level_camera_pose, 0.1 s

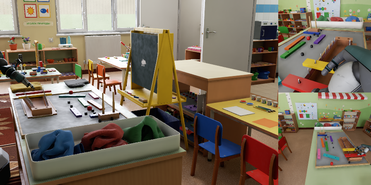R -668 432 1853, 63 71 30, 45 -2 -89, 21, tips 15 22 124, 15 72 125, 7 44 65. Base. Camera 534, 0 25 97, 100 0 0
R333608713563571530545498411021t500500500i500500500m500500500 B500500500

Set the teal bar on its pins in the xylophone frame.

R333606713563571531545498411022t500499500m499499507
